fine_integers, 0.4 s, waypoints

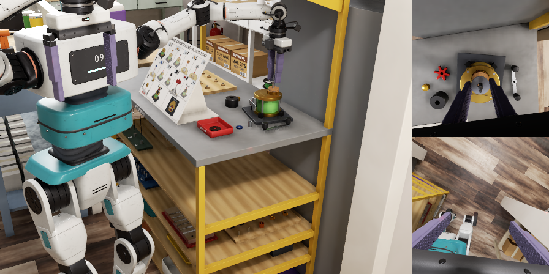R 385 -215 390, 0 0 -100, 0 -100 0, 128. L 264 731 162, 0 0 -100, 94 -35 0, 39. Base. Camera 1231 -768 727, -60 68 -43, 75 67 1
38463,-21459,39046,-31410,0,-4,12800,26362,73077,16181,-25821,-17879,-13,3879,0,0,0

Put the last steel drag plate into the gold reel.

38409,-21483,39101,-31415,7,-1,12800,26362,73077,13181,-25812,-17904,55,5779,-2,-1,-8
